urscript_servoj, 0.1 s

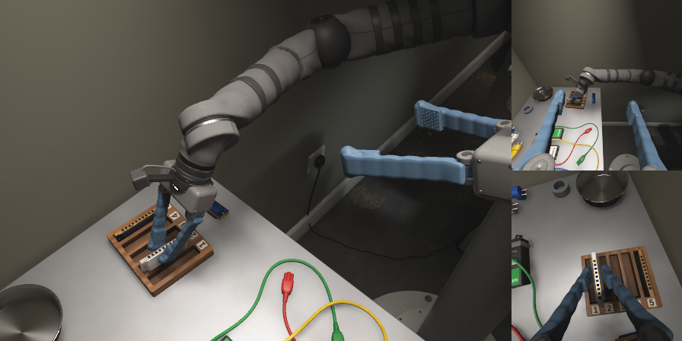R joints 73 10 -73 66 -142 78 -5, 719 46 62, 40 30 -86, 60 -80 0, 17. L joints 64 59 -15 143 -116 91 -4, 404 144 415, 60 -67 -44, -78 -61 -13, 124. Camera 581 521 805, -4 -66 -75, -100 7 -1
servoj([1.2697, 0.1730, -1.2658, 1.1486, -2.4776, 1.3675, -0.0939]) # right
rq_move(219) # right
servoj([1.1100, 1.0361, -0.2591, 2.4968, -2.0206, 1.5911, -0.0744]) # left
rq_move(0) # left

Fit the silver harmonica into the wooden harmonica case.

servoj([1.2852, 0.1970, -1.2456, 1.0614, -2.4121, 1.3465, -0.2052]) # right
rq_move(235) # right
